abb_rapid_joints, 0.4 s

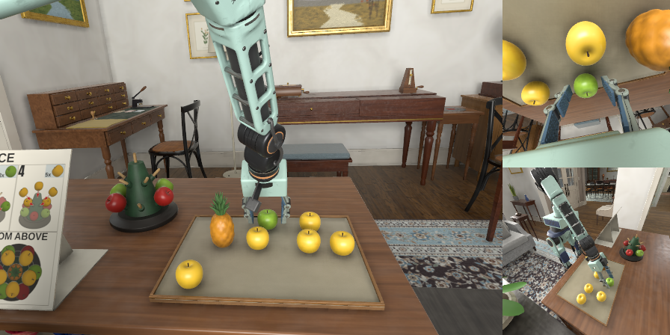R joints 52 63 26 89 -7 8 -41, 619 -288 45, 50 3 -86, -7 100 0, 70. Torso joints 423. Base. Camera -77 -361 417, 93 14 -33, 14 -99 -5
MoveAbsJ [51.7,63.5,25.8,89.3,-6.7,8.2,-41.3], vmax, fine, tool0;
g_MoveTo 69.6;
Set_torso [422.9];
Set_base [0.0,0.0,0.0];

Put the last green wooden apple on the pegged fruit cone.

MoveAbsJ [51.8,63.5,25.8,89.3,-6.7,8.1,-41.4], vmax, fine, tool0;
g_MoveTo 42.6;
